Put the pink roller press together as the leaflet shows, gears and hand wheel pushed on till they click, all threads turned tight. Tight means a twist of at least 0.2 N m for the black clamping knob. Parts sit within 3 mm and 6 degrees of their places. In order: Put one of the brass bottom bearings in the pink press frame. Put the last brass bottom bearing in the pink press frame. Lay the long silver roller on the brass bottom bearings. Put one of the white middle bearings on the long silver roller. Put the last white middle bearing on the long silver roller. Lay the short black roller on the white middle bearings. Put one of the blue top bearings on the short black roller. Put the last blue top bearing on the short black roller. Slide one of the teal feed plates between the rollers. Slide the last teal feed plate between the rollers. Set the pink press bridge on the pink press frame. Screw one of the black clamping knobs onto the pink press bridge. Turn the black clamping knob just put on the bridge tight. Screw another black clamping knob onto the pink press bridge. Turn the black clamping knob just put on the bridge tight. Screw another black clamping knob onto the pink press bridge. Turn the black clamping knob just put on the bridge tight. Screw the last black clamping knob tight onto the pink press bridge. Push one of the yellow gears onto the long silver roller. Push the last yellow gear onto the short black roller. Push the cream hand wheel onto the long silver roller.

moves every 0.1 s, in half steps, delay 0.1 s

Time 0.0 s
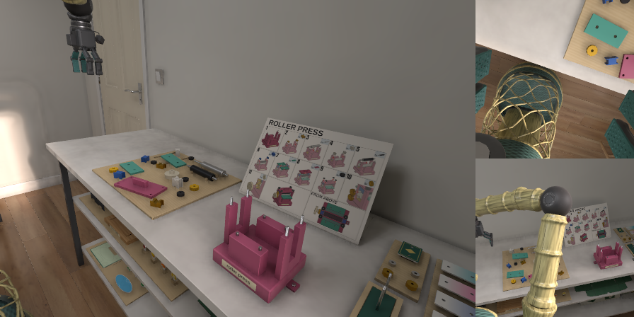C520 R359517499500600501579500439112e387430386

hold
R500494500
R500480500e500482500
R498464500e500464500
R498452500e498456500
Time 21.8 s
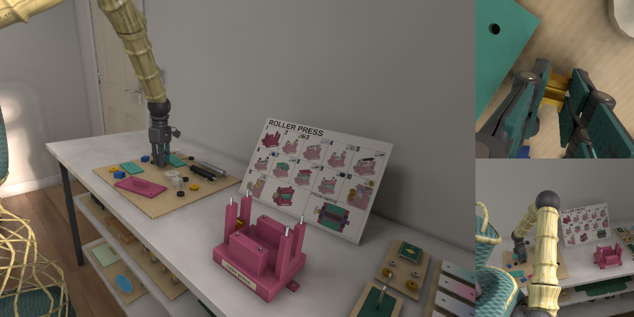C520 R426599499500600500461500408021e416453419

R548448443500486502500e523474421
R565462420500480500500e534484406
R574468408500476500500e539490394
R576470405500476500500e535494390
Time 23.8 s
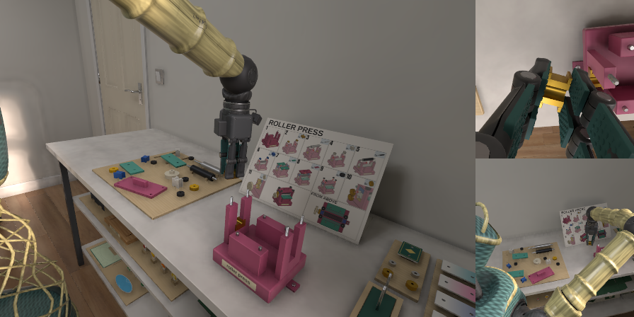C520 R508561396500600501549501413021e429462315

R580492403500474498500e502534464
R578496401498474498500e506538472
R576502405498476498500e509538481
R573504414500478498500e511536487
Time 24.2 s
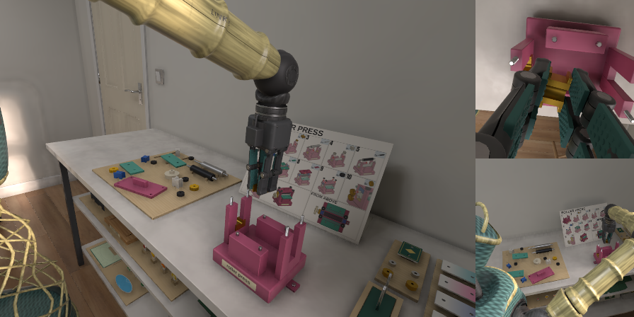C520 R523560377500600501564501423021e430468309

R558514431500482498500e512532495
R541524450498486498500e512530499
R522528475498492498500
R506526494
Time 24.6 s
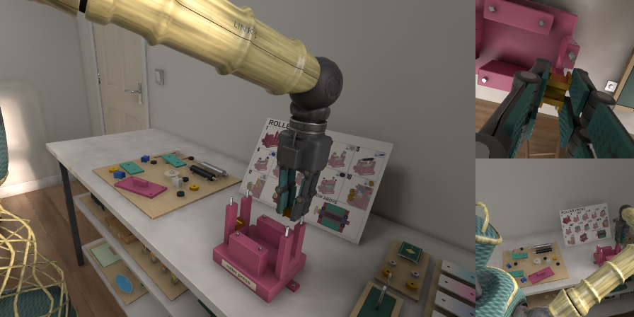C520 R536563360500600501574501433021e432476307

R500514502
hold
hold
hold
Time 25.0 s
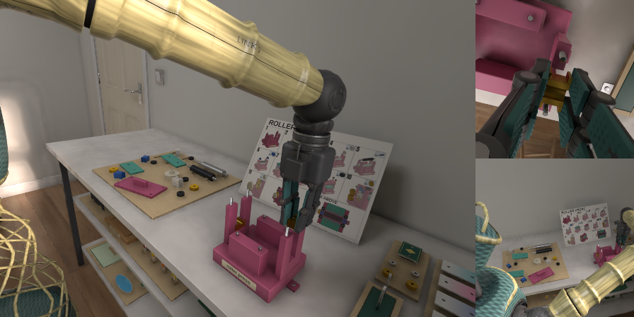C520 R537567359501600501575500433021e433478307

hold
R498496504
hold
R498498504
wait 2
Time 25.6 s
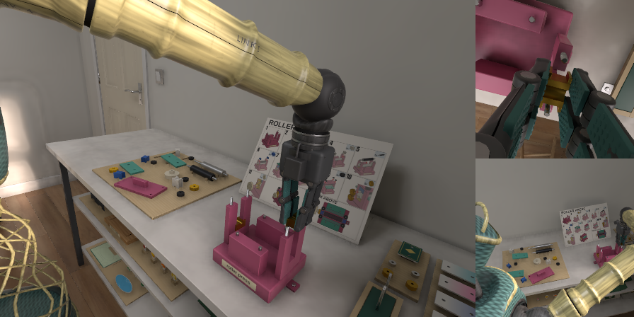C520 R537567360501600501575500433021e433478307

hold
R498502500
R500510500
R500512500500498500500
R500512502
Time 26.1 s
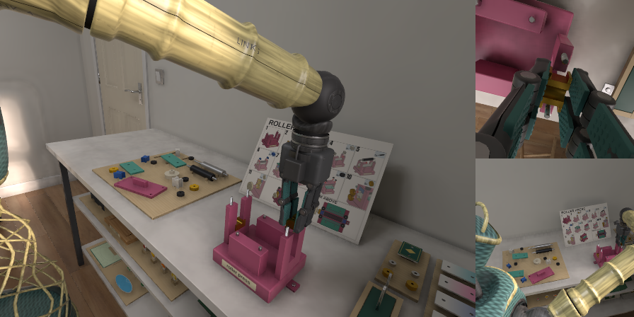C520 R537568359501600501575500433021e433478307

R498508502
R498506502
hold
hold
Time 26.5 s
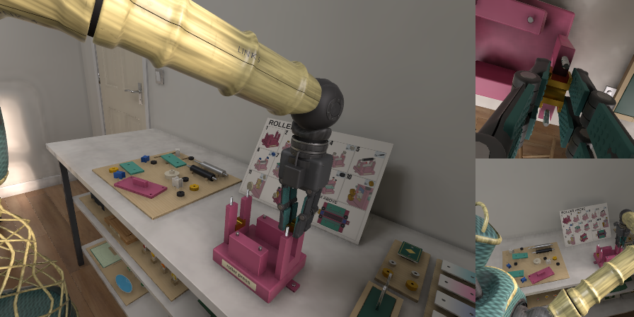C520 R537571359501600501575500434021e434479307

hold
R498512500
R498528500
R500544502
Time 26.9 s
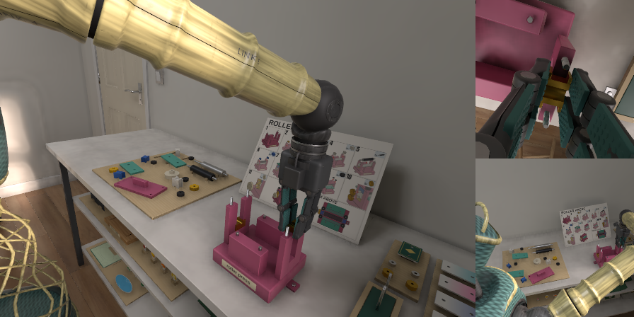C520 R537572359501600501575500434021e434480307

R500552502e510528503
R498552500
R498546500
R498532502
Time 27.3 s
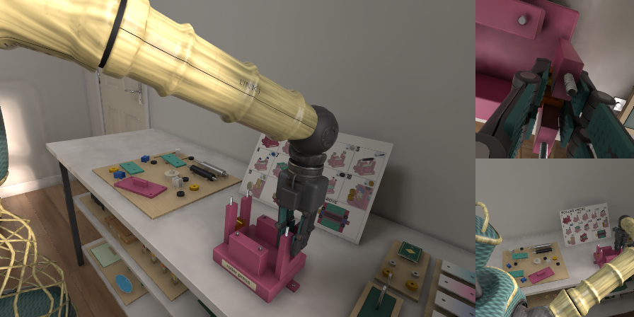C520 R537584359501600501575500434021e436486308

R500520502
R498508500
R498502500500500500510
R498502500500500500509
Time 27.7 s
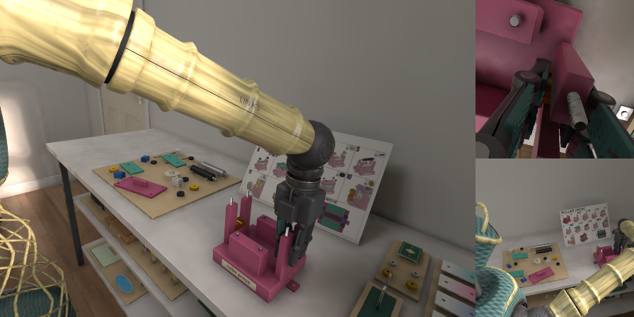C520 R537588360501600501575500434021e437487309

hold
hold
hold
R500498502
hold
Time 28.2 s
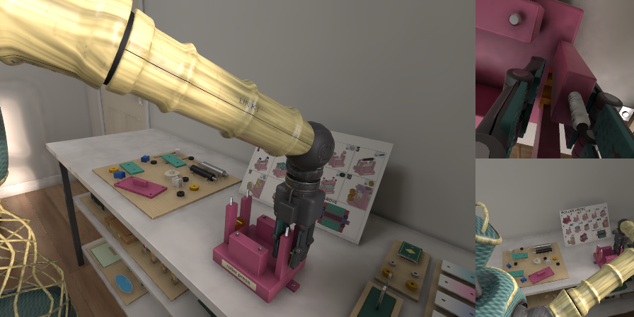C520 R537588359501600501575500434030e437487309

hold
hold
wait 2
R500484502
R500464502
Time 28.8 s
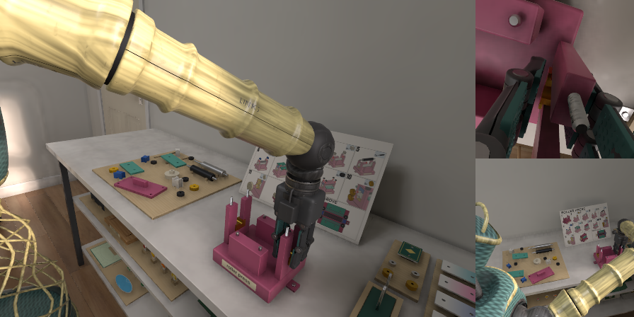C520 R537588360501600501575500434030e437487309

R498432502e489474491
R498406502e485464491
R496396508500502500500e484456497
R491404521500506500528e486456503
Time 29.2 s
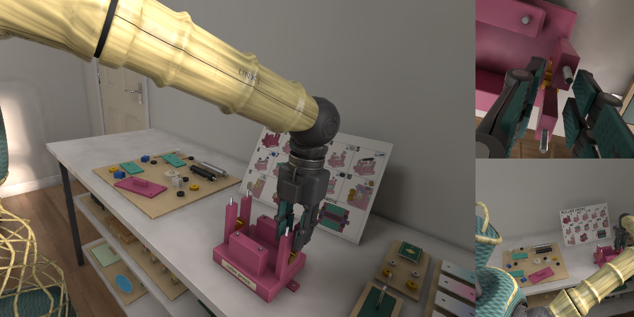C520 R537575359501600501575500434030e434481307

R481434547498514500500e493462516
R469468574498524502500e500468530
R458490602500532502500e505468542
R451500619500536500500e507466553
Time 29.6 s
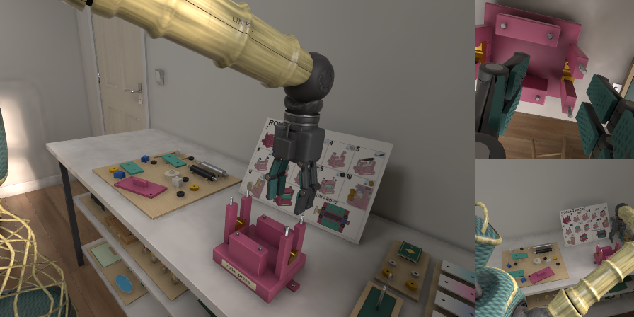C520 R532560372501600500565500424058e433471313

R446506625500538500500e508466563
R444512627500540500500e510472567
R446516627500540500500e512476573
R448520625500540502500e511478581
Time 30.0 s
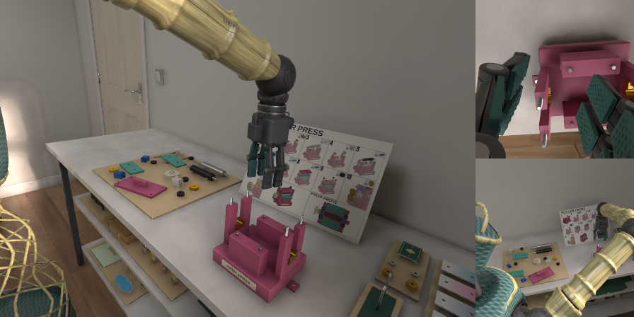C520 R522562396501600500543499410058e434465324

R448522625500538500500e509482585
R446522625500538500500e507484589
R446522623502540500500e504486592
R446522623502540500500e502488596
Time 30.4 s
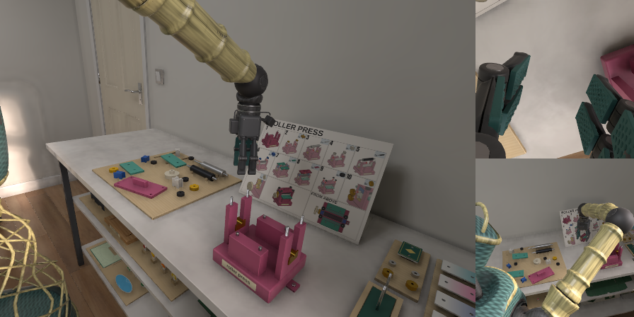C520 R510567424501600499514499401058e436461343

R446524623500538500500e500492602
R448522625500538500500e497496606
R448524625502538500500e493500606
R448524625502538500500e487502607
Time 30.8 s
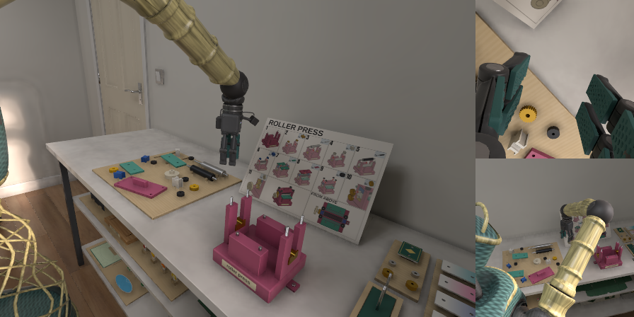C520 R498572452500600499484499401058e436459366

R448522623500540500500e483506609
R446522623500540500500e479510609
R448522621502538500500e477514607
R451524615502534500500e476520601
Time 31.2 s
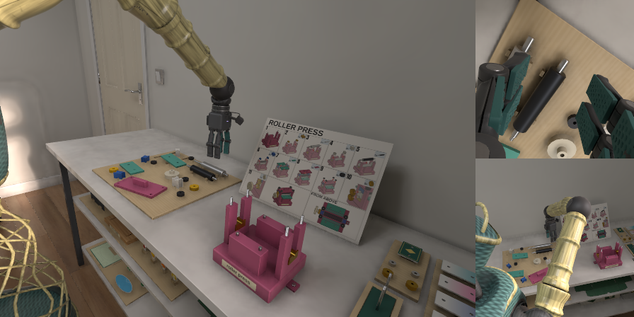C520 R487577480500600499455499411058e432460391

R460530592500528498500e481526585
R472538564500520498500
R486538535502512500500
R495534512
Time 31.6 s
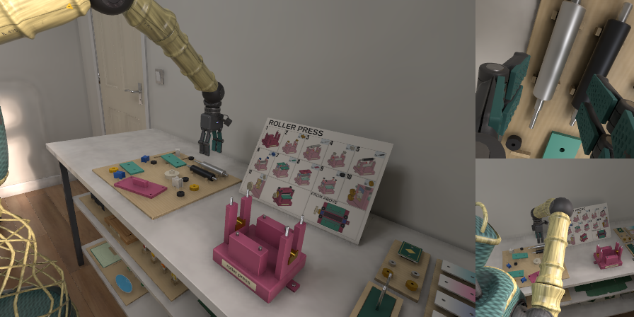C520 R477585501500600499436499423058e428467412

R500518502
hold
hold
hold
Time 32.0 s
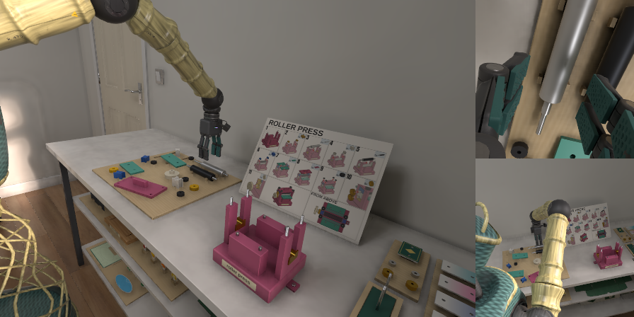C520 R477589502499600499435499424058e428468413

R500500498
hold
R500500498
R500500496
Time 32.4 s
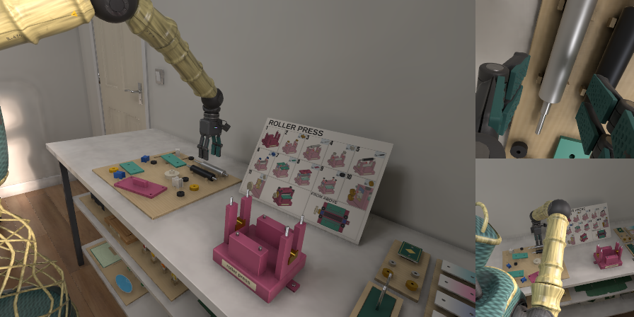C520 R477589502500600500435499424058e428468413

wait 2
R500500500
hold
R500500500500500500485
hold
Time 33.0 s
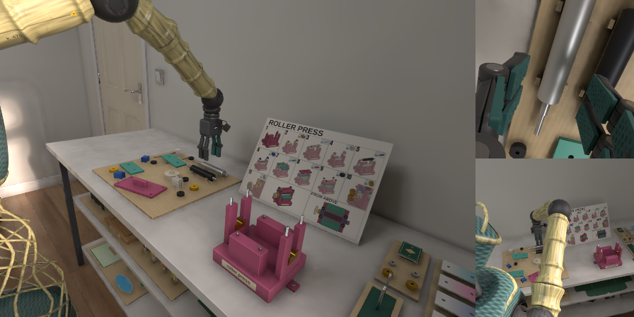C520 R477589501500600500435499424058e428468412

hold
hold
R502504498
R509512491
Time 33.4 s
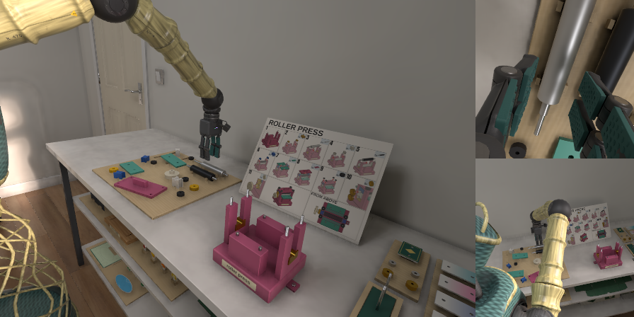C520 R477589501500600500435499424043e428468412

R517520481500502500500
R524528475
R519534479500502498500
R509536489e512522495
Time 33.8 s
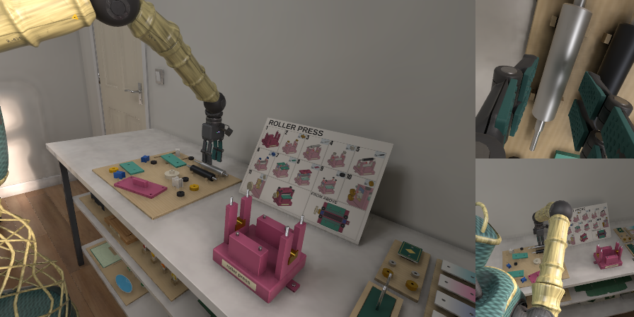C520 R481594497500600500434499424043e431472411

R500532498e510522499
R500528500e506518504
R500520500e502512506
R498510500e500504500
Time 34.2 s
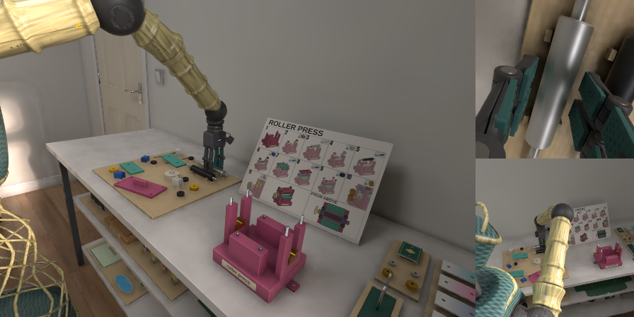C520 R482600496500600500434500425043e432475411

hold
hold
R500500500500500500472
hold
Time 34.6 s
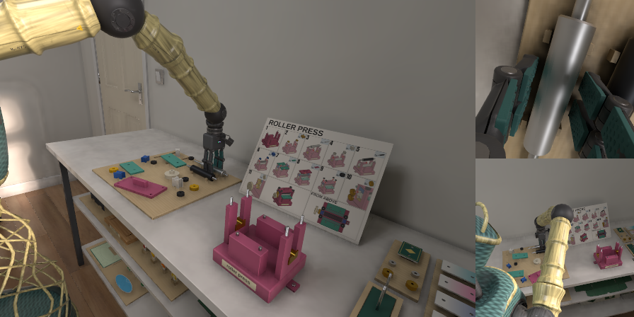C520 R482602496500600500434500425043e432476411

hold
hold
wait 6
R500498502
hold
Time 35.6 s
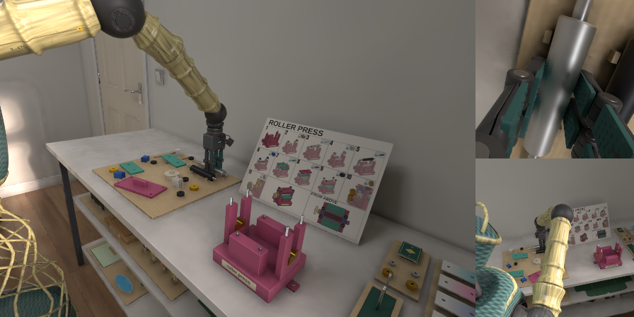C520 R482602496500600500434500425029e432476411

hold
R500484502
R500468498
R507442480
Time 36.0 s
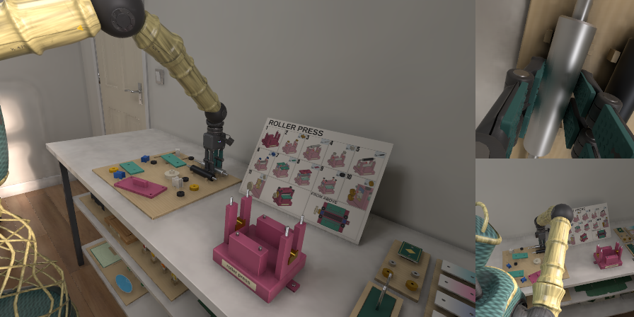C520 R482601497500600499434500425029e432476411

R515424457
R527428424e504446428
R534444396e512454409
R539454380e512458401
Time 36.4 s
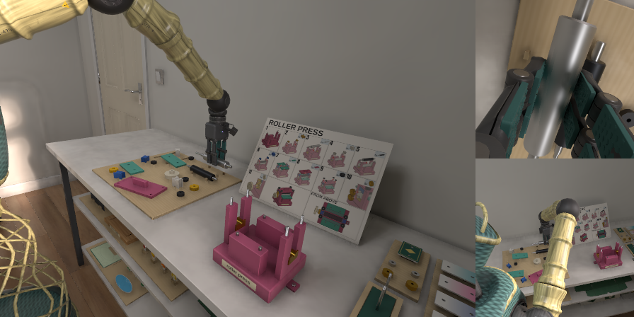C520 R487586481501600500434500425029e432463396

R540452378e506460402
R537452380e502464402
R537452380e500468404
R542452378e498472404
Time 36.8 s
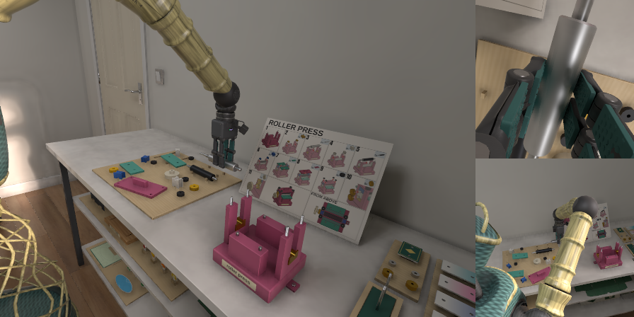C520 R495578458501600500434500425029e433457380

R542454378
R539452380
R537452380500502500500e490484407
R539454380e490492405
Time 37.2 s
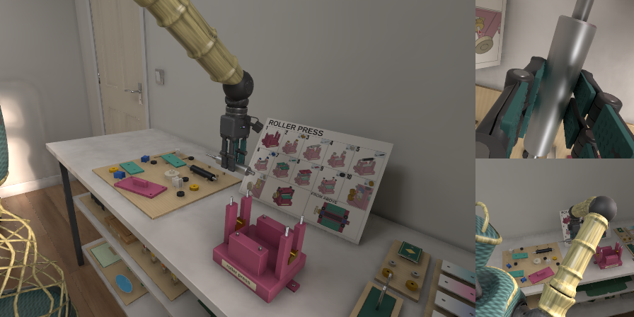C520 R504569431500600500434500425029e432451359

R542460378e487494411
R542468376e487500417
R540474376e487504419
R540482376e489510423
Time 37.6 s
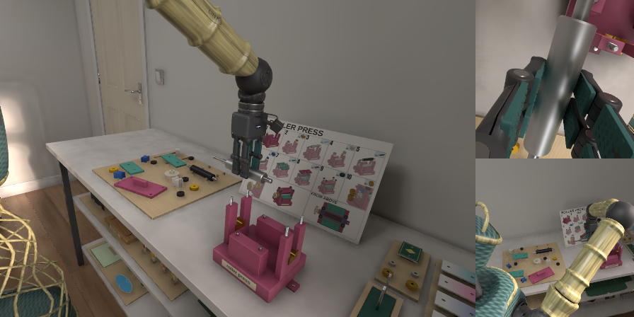C520 R514562400500600500434500425029e429451334

R540488378e490516429
R537496392e494520439
R530504412
R517526445500500498500
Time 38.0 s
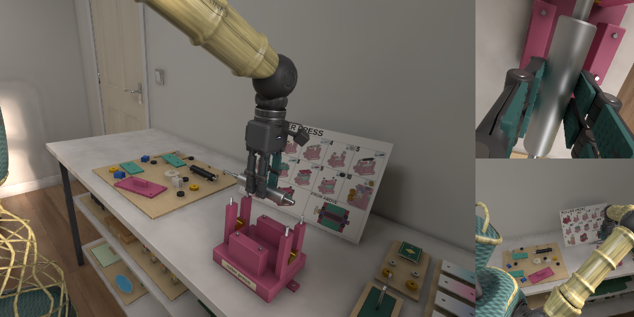C520 R522562378500600501434501425029e428454323

R508546474
R502560492
R498560500e520530505
R498548502e516526503
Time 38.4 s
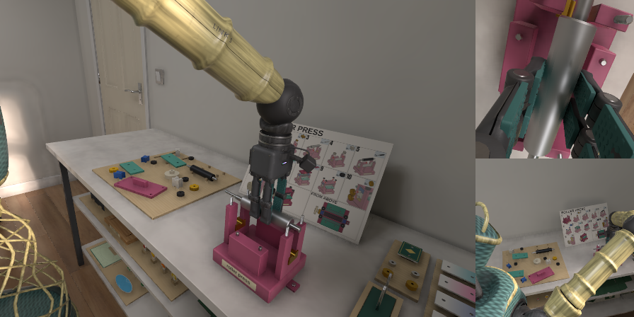C520 R524574372501600500434501425029e430459320

R496530502e512518503
R496510502
hold
hold
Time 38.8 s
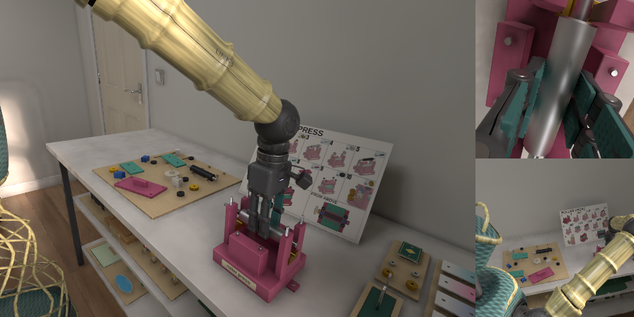C520 R523581372501600501434501425029e432464320

hold
hold
R498492502
R498490504
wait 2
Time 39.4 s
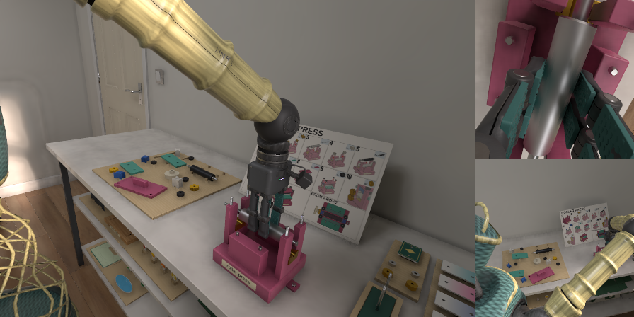C520 R523581372501600501434501425029e432463320

hold
R498504502
R498512502
R498514502
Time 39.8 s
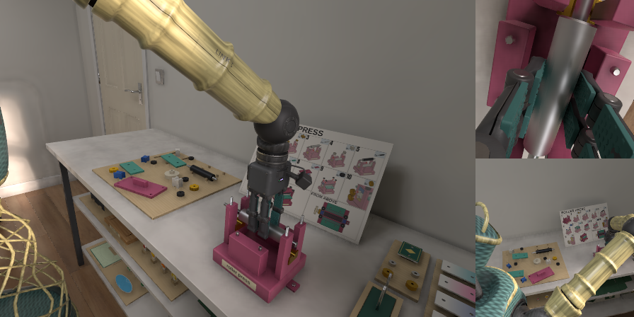C520 R523582372501600501434501425029e432464321

R498508502
R498508500
R498510502
R498510502
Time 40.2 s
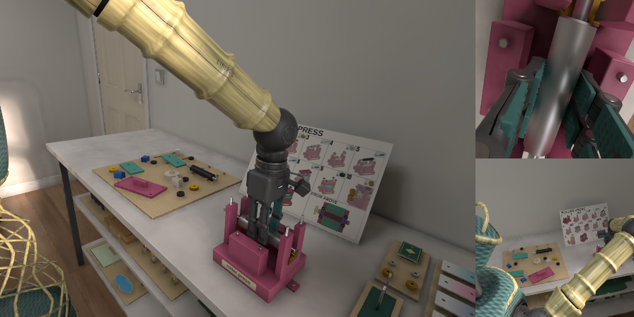C520 R523586372501600501434501425029e433465321

R498506502
R498500500
hold
R498500500500500502500
